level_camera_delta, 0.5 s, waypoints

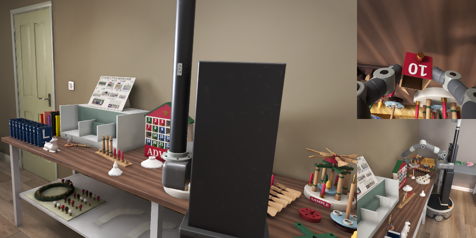R 458 427 1203, 25 87 -41, 75 9 65, 37, tips 0 -31 175, 30 97 176, 0 29 178, -30 101 174. Base. Camera 517, 1 16 99, 100 -5 0

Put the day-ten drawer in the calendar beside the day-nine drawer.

R451453498501544502485t500529489i500498500m500455478r500494503 B500500500
